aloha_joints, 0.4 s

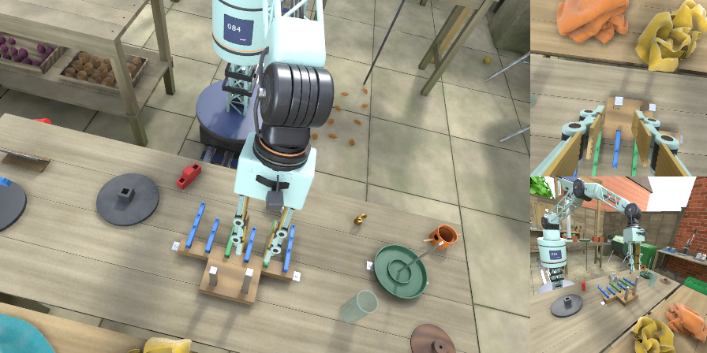R joints -16 59 52 -6 53 20, 1125 277 1034, 29 -1 -96, -2 -100 0, 46. Torso joints 159. Base. Camera 1386 271 1679, -56 -1 -83, -20 97 12
[-0.274, 1.028, 0.910, -0.111, 0.925, 0.350, 0.26, 0.159, 0.000, 0.000, 0.000]

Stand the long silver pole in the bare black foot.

[-0.272, 1.037, 0.914, -0.118, 0.892, 0.362, 0.26, 0.159, 0.000, 0.000, 0.000]
